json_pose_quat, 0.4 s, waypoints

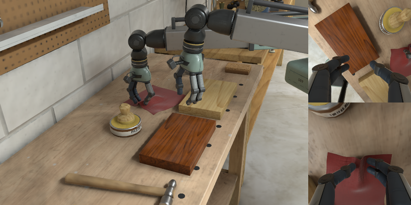R 659 -475 26, 0 -1 -100, 56 -83 1, 25, tips 0 -17 144, 12 25 146, -12 25 146. L 590 -215 154, 11 -7 -99, 17 -98 8, 48, tips 0 33 146, 12 -32 147, -12 -32 147. Camera 969 612 615, -28 -84 -47, -94 34 -5
{"right": {"position": [0.659, -0.475, 0.026], "rotation": [0.004, 0.957, 0.291, 0.001], "gripper": 0.025, "thumb": [0.000, -0.017, 0.144], "index": [0.012, 0.025, 0.146], "middle": [-0.012, 0.025, 0.146]}, "left": {"position": [0.590, -0.215, 0.154], "rotation": [0.038, 0.994, 0.087, 0.054], "gripper": 0.048, "thumb": [0.000, 0.033, 0.146], "index": [0.012, -0.032, 0.147], "middle": [-0.012, -0.032, 0.147]}}

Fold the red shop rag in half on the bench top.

{"right": {"position": [0.660, -0.474, 0.045], "rotation": [0.004, 0.969, 0.248, 0.000], "gripper": 0.048, "thumb": [0.000, -0.033, 0.145], "index": [0.012, 0.032, 0.146], "middle": [-0.012, 0.032, 0.146]}}
